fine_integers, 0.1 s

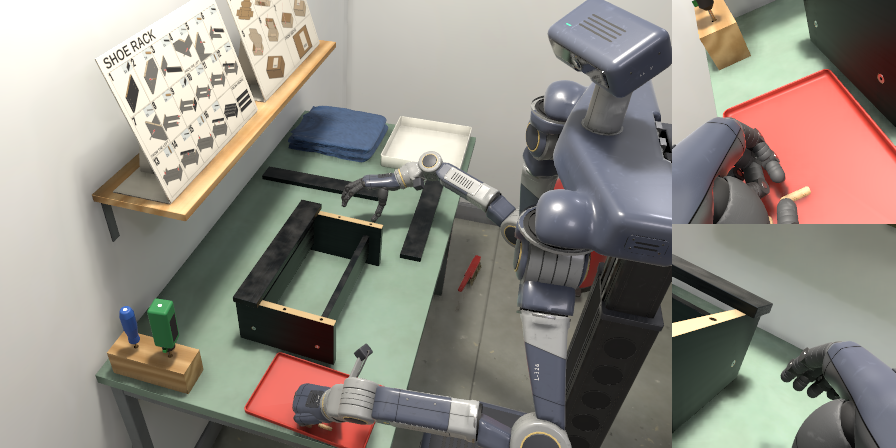R 535 -297 91, 38 35 -86, 90 9 43, 80, tips 15 -1 124, 21 95 125, 4 95 125, -13 94 121, -28 96 107. L 449 316 26, -5 -33 -94, -100 6 3, 7, tips 17 -31 106, 18 -63 108, 6 -43 74, -10 -41 66, -22 -39 60. Base. Camera 205 1004 1093, 23 -75 -62, -95 -30 0
53545,-29655,9064,19078,22634,8123,8034,1528,-79,12422,2115,9459,12509,387,9451,12523,-1288,9439,12113,-2761,9604,10657,44860,31573,2620,19648,-20735,3054,655,1732,-3140,10608,1777,-6252,10784,584,-4338,7427,-989,-4062,6573,-2164,-3929,5959,0,0,0

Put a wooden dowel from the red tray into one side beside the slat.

53541,-29651,9037,19077,22633,8120,8071,1533,-82,12422,2134,9515,12510,391,9456,12519,-1284,9443,12108,-2755,9621,10652,44901,31591,2154,19646,-20730,3058,675,1734,-3124,10612,1760,-6263,10789,569,-4341,7440,-989,-4061,6582,-2146,-3931,5966,7,-2,1
